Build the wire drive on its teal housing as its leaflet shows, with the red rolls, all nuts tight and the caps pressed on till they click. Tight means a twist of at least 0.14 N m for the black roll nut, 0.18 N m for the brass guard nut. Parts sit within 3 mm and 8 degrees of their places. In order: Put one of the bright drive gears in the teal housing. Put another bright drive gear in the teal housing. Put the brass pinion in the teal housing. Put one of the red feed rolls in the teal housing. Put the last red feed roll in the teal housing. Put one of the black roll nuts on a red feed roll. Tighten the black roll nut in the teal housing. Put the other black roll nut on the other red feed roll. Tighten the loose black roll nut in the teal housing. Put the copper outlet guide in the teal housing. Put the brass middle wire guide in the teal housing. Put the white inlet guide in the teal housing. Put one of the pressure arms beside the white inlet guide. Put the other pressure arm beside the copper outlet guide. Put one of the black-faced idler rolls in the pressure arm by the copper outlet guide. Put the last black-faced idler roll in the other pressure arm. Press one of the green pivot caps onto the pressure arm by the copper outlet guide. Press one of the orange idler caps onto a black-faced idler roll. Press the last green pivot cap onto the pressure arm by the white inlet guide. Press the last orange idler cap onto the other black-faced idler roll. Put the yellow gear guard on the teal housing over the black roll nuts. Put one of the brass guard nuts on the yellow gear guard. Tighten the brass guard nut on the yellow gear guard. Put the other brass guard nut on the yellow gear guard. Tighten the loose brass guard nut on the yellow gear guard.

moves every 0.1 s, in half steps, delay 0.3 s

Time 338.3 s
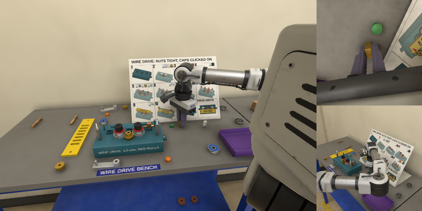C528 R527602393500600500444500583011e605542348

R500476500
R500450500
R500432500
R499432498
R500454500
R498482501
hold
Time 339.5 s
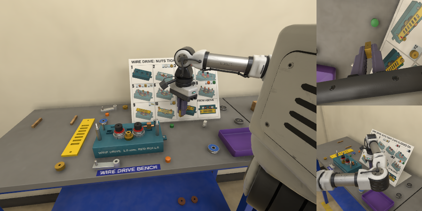C528 R527588393500600500444500583011e605535348

R404480458500524500500
R399484455500526500500
R399488455500526500500
R399488455498526501500
R398488456499528503500
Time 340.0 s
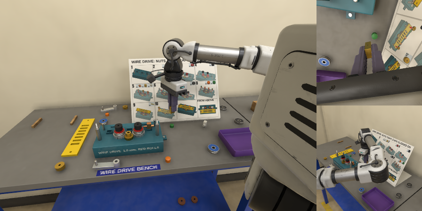C528 R511580386500600500457500590011e593528355

R399488455501528502500
R403494457500526500500
R411500461500522500500
R442518474501516502500
R472532487501508502500
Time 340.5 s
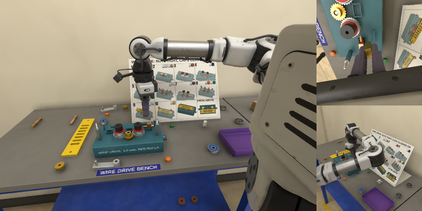C528 R485577374500600500479500598011e572522364

R493526497
hold
R500502500
hold
hold
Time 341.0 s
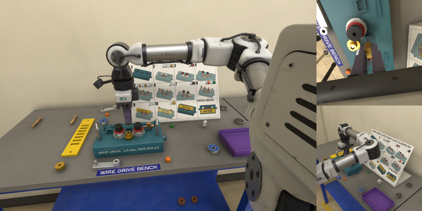C528 R475581370500600500489500599011e565523366

hold
R500508500492500503500
R500516500485502506500
R499520503480502509500
R499516503482500510500
R501512502489500505500
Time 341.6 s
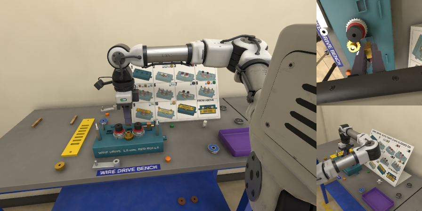C528 R475583370498600495489505599011e565525367

R501510502
R500510500
R500510500
R504506502
R506502506
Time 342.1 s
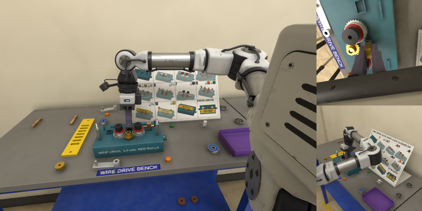C528 R475587370494599486489513599011e567531367

R505502504508500497500
R501502502517500493500e490484500
R500504500522500490500
R500504500519500492500
R500508500511500495500
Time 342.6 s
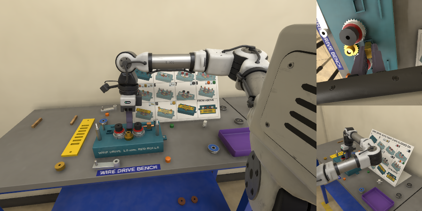C528 R475587370496600491489508599011e567529367

R499512498
hold
hold
hold
R500502500500500500514
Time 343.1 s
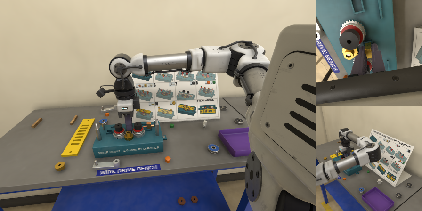C528 R475589370500600500490500599011e565527367

R500502500500500500507
hold
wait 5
R500480500
R503458501500500500506
R515434504500496500500
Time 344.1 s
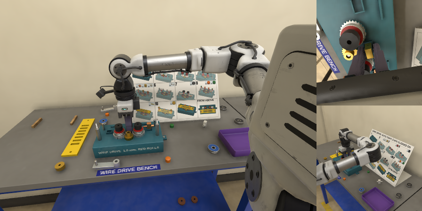C528 R475590370500600500489500599018e565527367

R533426509499490498500
R560448517500480500500
R586484524500472500500
R601510528497468499500
R602520530497466499500
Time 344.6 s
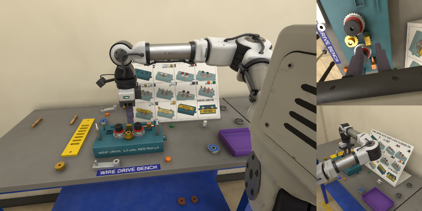C528 R479576371500600500485500599024e571521364

R602524530499466498500
R602526530502468499500
R602524530500468500500
R602524530499468498500
R602524530499468498500
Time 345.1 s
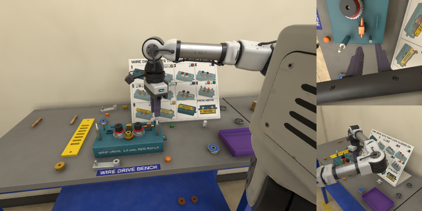C528 R505579379500600500457500590024e594528355

R601524528499468498500
R601524528500466500500
R602524530500466500500e550534449
R598524528500468500500
R590522526501472497500
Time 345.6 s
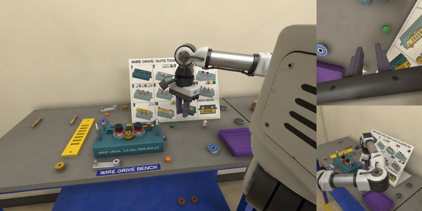C528 R531585386500600499433500575024e611536342

R563526518501480497500
R536528510500488500500
R513522505
R504508502
hold
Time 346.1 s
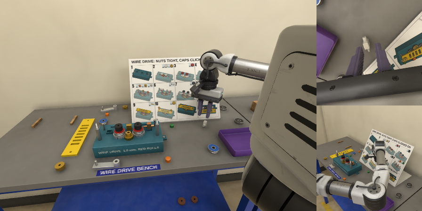C528 R552592392500600500418500557024e619542332

hold
hold
R499504498500496500500
R499510496500492500500
R501522497
R502532499
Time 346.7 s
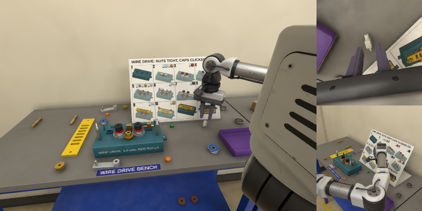C528 R553594392500600500417500556024e620543332

R500536500
R500530500
R500518500
R500506500
hold
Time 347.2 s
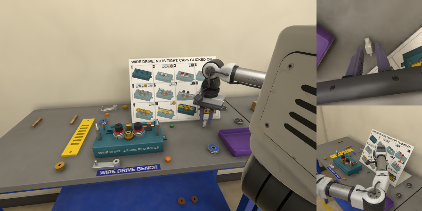C528 R553600392500600500415500553024e620546332

hold
R500500500500500500476
hold
hold
hold
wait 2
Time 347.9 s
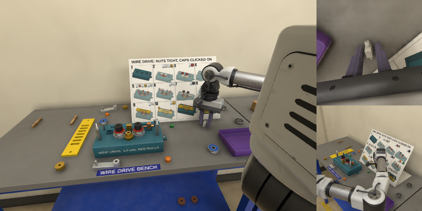C528 R553602392500600500415500553019e620547332

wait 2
R500476500
R500450500
R500432500
R499432498
R500456500
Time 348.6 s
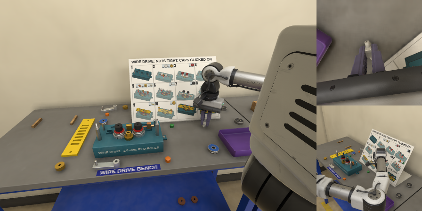C528 R553599392500600500415500553011e620544332

R500482500
hold
hold
R486488497502504499500
R468478492502508499500
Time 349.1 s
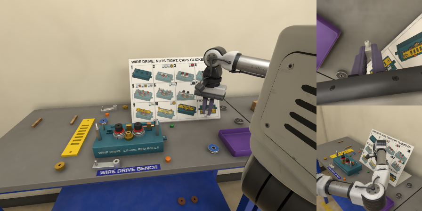C528 R553588392500600500415500553011e619539332

R437476485500516500500
R409484477498524501500
R390488473500528500500
R386490471500530500500
R386490471500530500500e433482562
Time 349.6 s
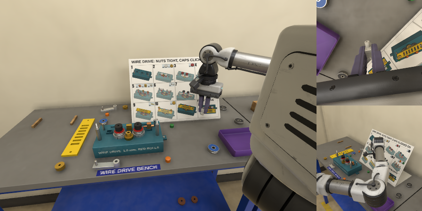C528 R544584390500600500420500560011e615535338

R386490471501530502500e429486560
R387488472501530502500
R387488472501530502500
R387488472500530500500
R386488471500532500500
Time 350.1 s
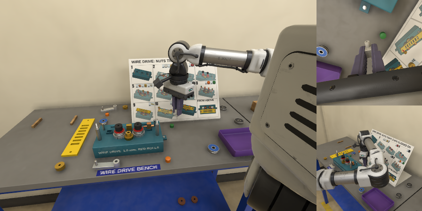C528 R515581382500600500438500579011e597530353

R386488471501532502500
R386488471501530502500
R386488471499530503500
R387490472501530502500
R391494475501530502500
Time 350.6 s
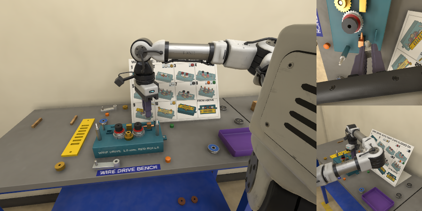C528 R486578375501600500462500593011e572524365

R399498476501526502500
R433518483501518502500
R467534491
R492530498
R497512499498502501500
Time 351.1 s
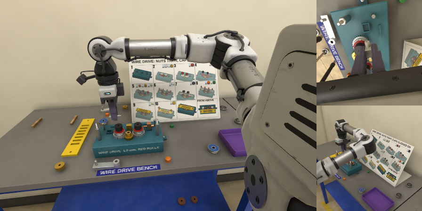C528 R459577368501600500486500599011e547521368

hold
R500498500500500500500
hold
hold
R500510500493500504500
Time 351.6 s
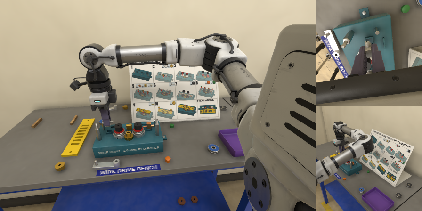C528 R456582368500600500489500599011e546523368

R501520502484500508500
R502524503479502512500
R502518503481500511500
R500514500488500508500
R500512500
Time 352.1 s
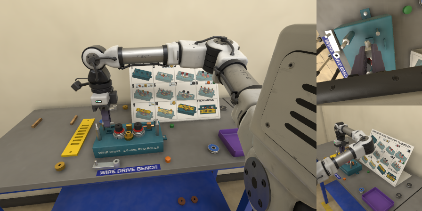C528 R456584368496600493489507599011e549528370

R500512500
R501510502
R502506503
R504502507502500499500
R504502507510500493500
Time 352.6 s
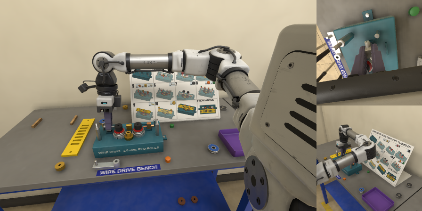C528 R456587368492599486489513598011e551531370

R502502503519500489500
R501504502521500488500
R501506502518500490500
R500510500510500493500
R500512500
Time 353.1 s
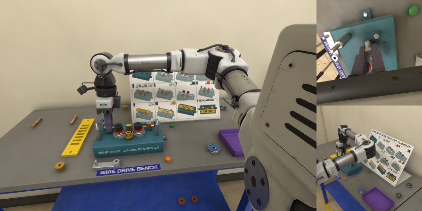C528 R457588368496600494489506599011e548528370

R500510500
R500504500502500499500
hold
hold
R500504500500500500514
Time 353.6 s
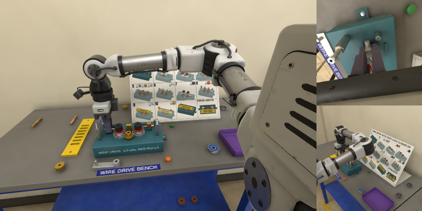C528 R456590368500600500489500599011e547526369

R500504500500500500507
hold
hold
hold
hold
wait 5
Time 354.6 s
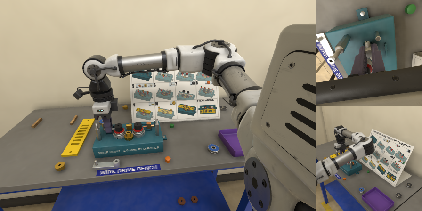C528 R457590368500600500489500599018e546526369

hold
R500480500
R501460497500496500514
R505444487500480500500
R509444474499462498500
R514470464499444498500
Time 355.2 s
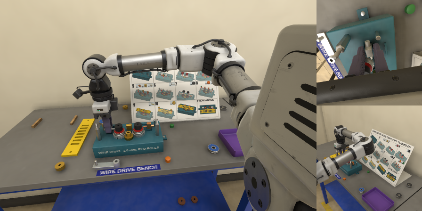C528 R457586368500600500488500599018e547525369

R519502456499432498500
R520522455500426500500
R520524455500426500500
R519524453499428498500
R521524452499428498500
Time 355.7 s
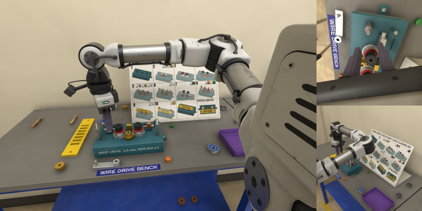C528 R460581359500600500442500582032e550524369

R521526452499426498500
R519524453500426500500
R519524456499430498500
R516522460499436498500e503528505
R511528471499454498500
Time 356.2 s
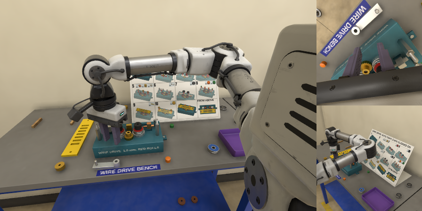C528 R465587347500600500404500529032e552530370

R508530483498474501500
R504520492498490501500
hold
R500500500
hold
